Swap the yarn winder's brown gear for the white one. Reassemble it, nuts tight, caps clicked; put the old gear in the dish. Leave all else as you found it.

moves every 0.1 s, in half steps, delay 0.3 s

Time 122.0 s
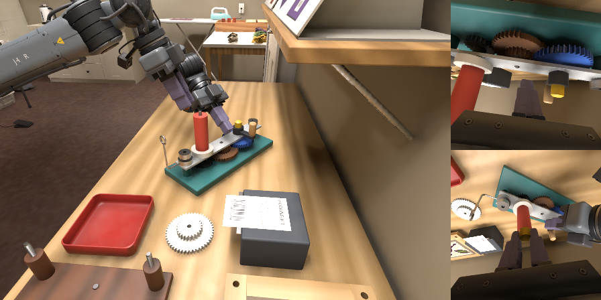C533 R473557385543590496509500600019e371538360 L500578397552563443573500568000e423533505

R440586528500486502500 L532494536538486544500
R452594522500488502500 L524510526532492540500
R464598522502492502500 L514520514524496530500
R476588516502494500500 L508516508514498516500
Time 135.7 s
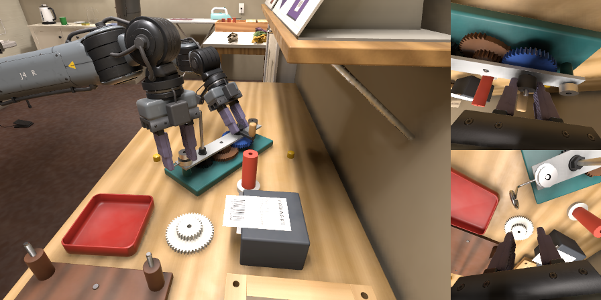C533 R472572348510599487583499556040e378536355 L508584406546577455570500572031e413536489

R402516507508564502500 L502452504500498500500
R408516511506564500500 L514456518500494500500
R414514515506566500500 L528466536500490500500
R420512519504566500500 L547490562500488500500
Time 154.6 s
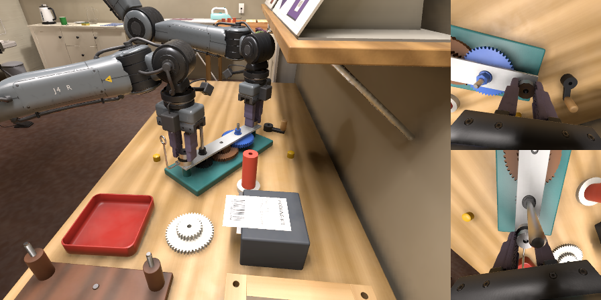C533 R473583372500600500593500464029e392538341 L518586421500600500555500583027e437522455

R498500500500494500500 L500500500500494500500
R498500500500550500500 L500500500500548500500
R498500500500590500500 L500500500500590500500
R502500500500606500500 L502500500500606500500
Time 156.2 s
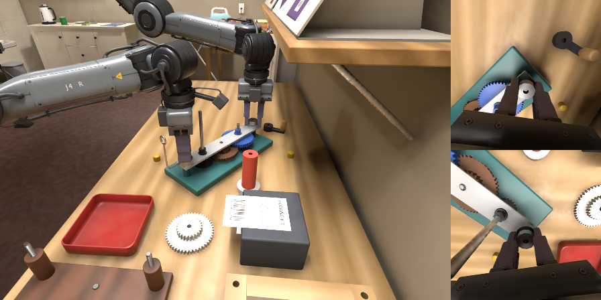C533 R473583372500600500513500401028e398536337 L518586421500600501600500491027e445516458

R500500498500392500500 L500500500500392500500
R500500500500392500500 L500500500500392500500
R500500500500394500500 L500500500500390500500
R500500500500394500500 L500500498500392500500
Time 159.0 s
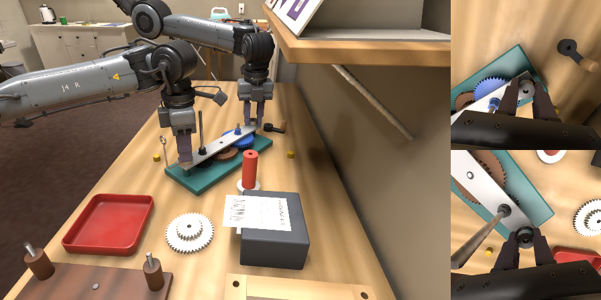C533 R473583372500600500538500407027e396537338 L518586421500600500599500517027e443518457

R500500500500394500500 L500502498498392500500
R500500500500394500500 L500502498498392500500
R500500500500402500510 L500502498500400500510
R500500500500442500500 L500502498500440500500
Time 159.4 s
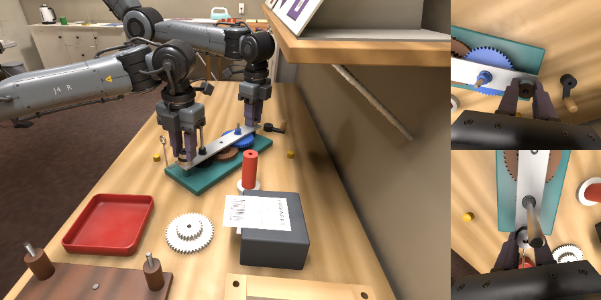C533 R473583372500600500593500464027e392538341 L518586421500600500556500583027e437522455

R500500500500494500500 L500500500498490500500
R500500500500548500500 L500500500498546500500
R500500500500590500500 L500500500500590498500
R500500500500608500500 L502500500500606498500
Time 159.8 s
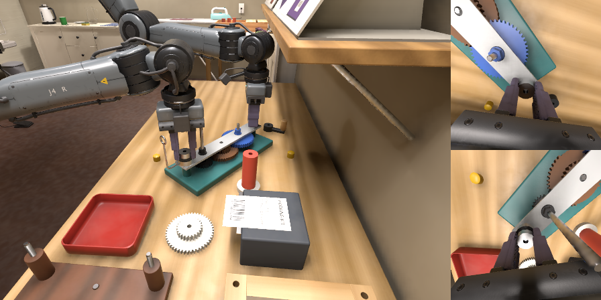C533 R473583372500600500598500519027e389539344 L518586421500600500503500600028e434524453

R500500500500610500500 L502500500500608500500
R500500498500608500500 L500500500500608502500
R500500500500608500500 L500500500500608500500
R500500500498608500500 L500500500500608500500
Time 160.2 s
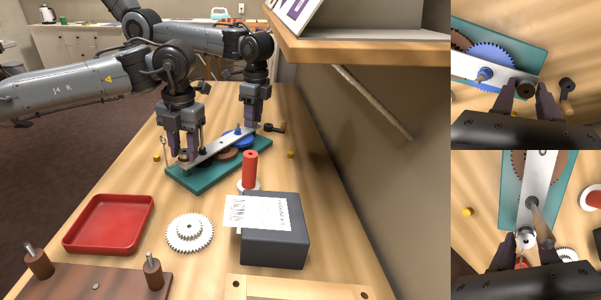C533 R473583372500600500588500453037e391538341 L518586421501600500564500577037e436523454

R500500500498600500483 L500500502500600500483
R500500500500558500500 L500498500500558500500
R500500500500514500500 L498500500500512502500
R498500500500494500500 L498502498500492502500
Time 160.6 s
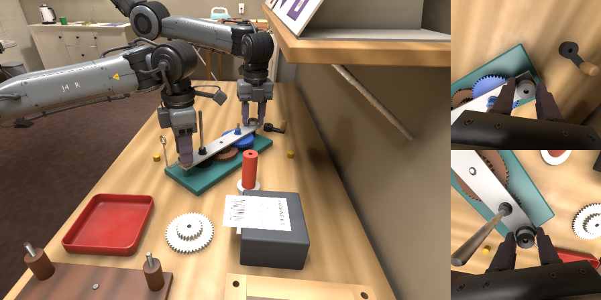C533 R473583372500600500534500406037e397537338 L518586421501600500599499514037e442519457

R500500500500482500500 L500502500500482500500
R500500500500448500500 L500502500500448500500
R500500500500412500500 L500502500500412500491
R500500500500396502491 L500502500500394500500
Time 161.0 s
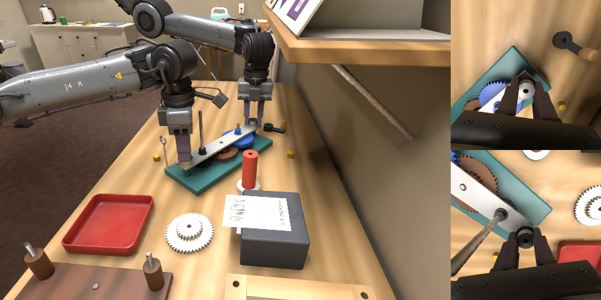C533 R473583372500600500513499401028e398536337 L518586421500600500600500492027e444517458

R500502500500394502500 L500502500500390500500
R500502500500394500500 L500502500500390500500
R500502500500394500500 L500502500500390500500
R500502500500394502500 L500502500500392500500
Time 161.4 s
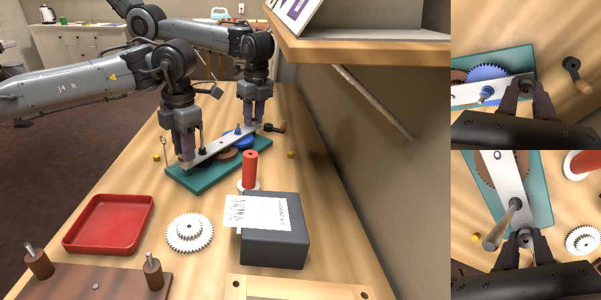C533 R473583372500600500571500430027e395538339 L518586421500600500584500554027e439521456

R500502500500402500510 L500502500500400500510
R500502500500442500500 L500502500500440500500
R500500500500494502500 L500502500500490500500
R500500500500548500500 L500502500500546500500
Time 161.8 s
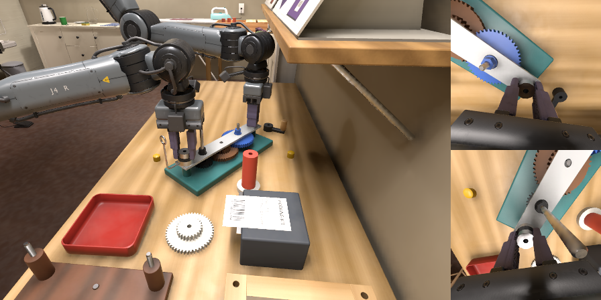C533 R473583372500600500600500503027e390539342 L518586421500600500519500598027e435524453

R500500500500590500500 L500500500500588500500
R500500500500608500500 L500498500500604500500
R500500500500610500500 L502500500500608500500
R500500500500608500500e516496488 L500500500500608500500e530480512
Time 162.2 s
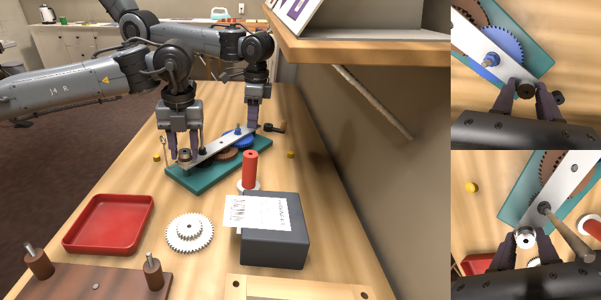C533 R473583372500600500600500494037e390539343 L518586421500600500528500596037e434524453

R500500500500608500500 L500498500500608500500
R502500500500608500500 L500500500500608500500
R500500498500600500483 L500500500500600502483
R500500500500558500500 L500500500500558502500
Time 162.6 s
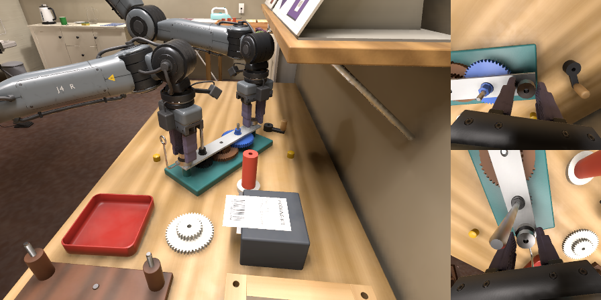C533 R473583372500600500562500421037e394538339 L518586421501600501590499544037e439521455

R500500500500514500500 L500500500500512500500
R498500500500494500500 L498502500498492500500
R500500500500482500500 L500500500498482500500
R500500500500448500500 L500500498500450500500
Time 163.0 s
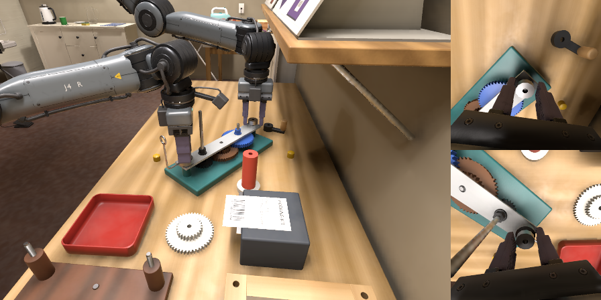C533 R473583372500600500510500400037e398537337 L518586421501600500599500488037e445516458

R500500500498412500500 L500500498500412500500
R500500500500396500491 L500500498500396500500
R500500500500394500500 L500500498500392500491
R500500500500394500500 L500500498498390500500
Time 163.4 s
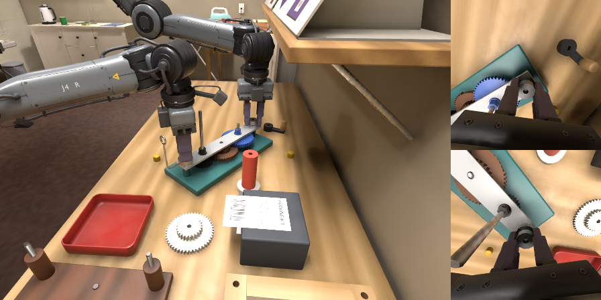C533 R473583372500600500538500407027e396537338 L518586421500600500599499516027e443518457

R500500500500394500500 L500500498498390500500
R500500500500392500500 L500500498500392500500
R500500500500400500500 L500500498498400500500
R500500500500440500500 L500500498498438500500
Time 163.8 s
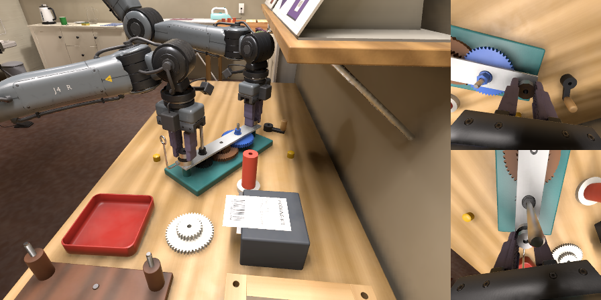C533 R473583372500600500593500464027e392538341 L518586421500600500555500583027e437522455

R500500500500480500500 L500500500500478500500
hold
hold
R500500500500504500510 L500500500500502500510
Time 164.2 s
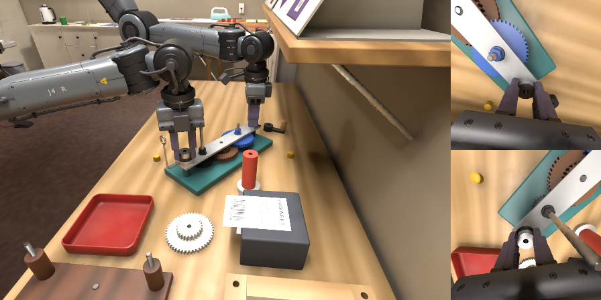C533 R473583372500600500598500521027e389539344 L518586421500600500501500600027e434524453

R500500500500516500500 L500500500500514500500
R500500500500552500500 L500500500500552500500
R500500500500590500500 L500500500500590500500
R500500500500606500500 L502500500500606500500
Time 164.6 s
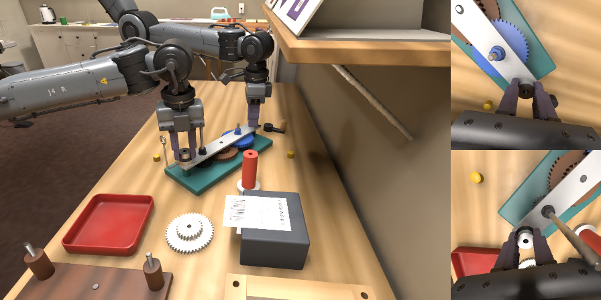C533 R473583372500600500598500519027e389539344 L518586421500600500502500600027e434524453

R500500500500608500500 L502500500500608500500
R500500500500608500500 L500500500500608500500
R500500500500608500500 L500498500500608502500
R500500500500608500500 L500500500500608502500
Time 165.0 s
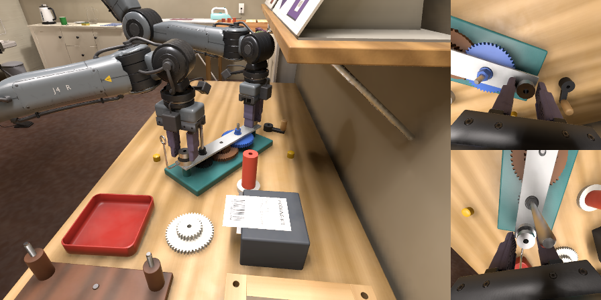C533 R473583372500600500593500463037e391538341 L518586421500600501556499583037e436523454

R500500500500600500483 L500500500500598500483
R500500500500558500500 L498500500500556500500
R500500500500514500500
R498500500500494502500 L500500500498494502500
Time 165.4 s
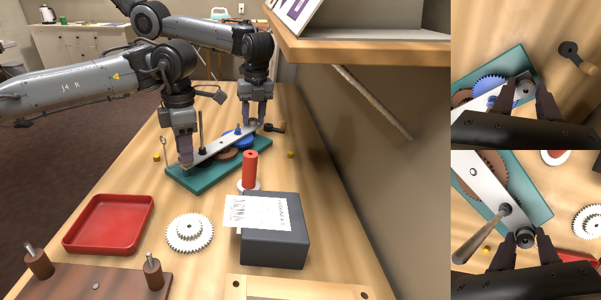C533 R473583372500600500526500403037e397537337 L518586421501600500600499504037e442519457

R500500498500484502500 L500500500498482500500
R500500498500448500500 L500500500500448500500
R500500498500412500491 L500500500500412500491
R500500498500396500500 L500500500500394500500
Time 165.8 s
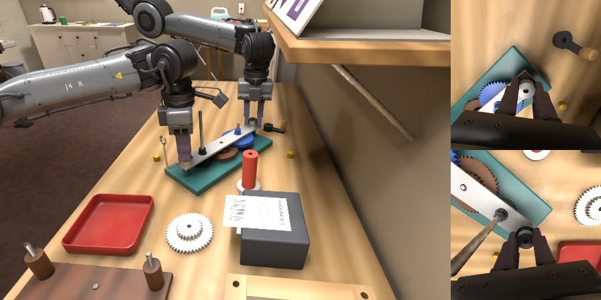C533 R473583372500600500513500401027e398536337 L518586421500600500600500492027e444517457

R500500498500392500500 L500500500500392500500
R500500498500390500500 L500500500500394500500
R500500498500392500500 L498500500500392500500
R500500498500392500500 L498502500500392500500
